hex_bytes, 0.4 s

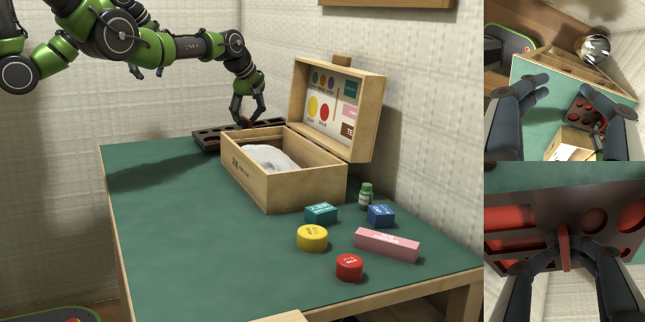R 13 331 1245, -6 99 16, -94 0 -34, 5, tips 0 -11 144, 12 11 146, -12 11 146. L -278 205 1339, 0 100 0, 80 0 60, 45, tips 0 32 145, 12 -31 146, -12 -31 146. Base. Camera 397, 0 34 94, 100 0 0

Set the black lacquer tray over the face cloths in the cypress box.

7CF88A708800800800FFF800800800800800800800800800800800800800800800A41800800800800800800800800800800800800
